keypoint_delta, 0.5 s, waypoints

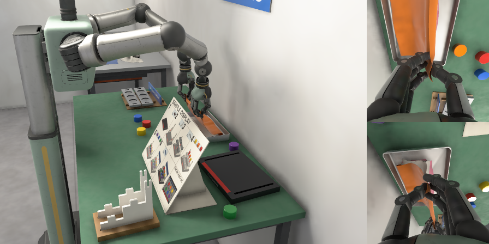R 85 655 1490, -2 98 18, -96 3 -28, 0, tips 0 -6 146, 23 -1 145, 0 10 149, -23 -1 145. L 24 655 1680, 6 100 -4, -96 5 -29, 0, tips 0 7 145, 23 1 146, 0 -8 149, -23 3 145. Base. Camera 1617, 0 43 90, 100 -1 0

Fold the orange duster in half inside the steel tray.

R499501500500500499500500499t500509496i500500500m500491496r500500500 L498502502495500499503499502t500493496i500501500m500509496r500500500 B500500500
